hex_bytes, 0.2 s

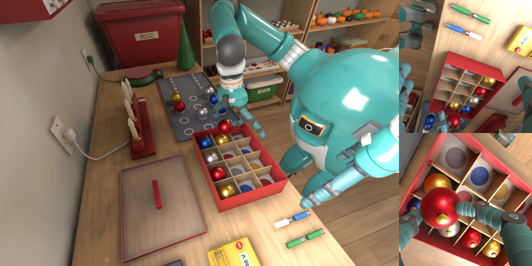R 94 398 446, 11 99 -5, 82 -12 -56, 93, tips 0 -61 145, 12 -3 138, -12 102 129. L 237 313 194, -16 97 20, -80 -1 -60, 126, tips 0 75 145, 12 -74 147, -12 -74 147. Base. Camera 534, -2 69 72, 100 4 0

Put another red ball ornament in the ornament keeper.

6E997F83882A7E4846610800800800800800800800800800800800800800800800000800800800800800800800800800800800800
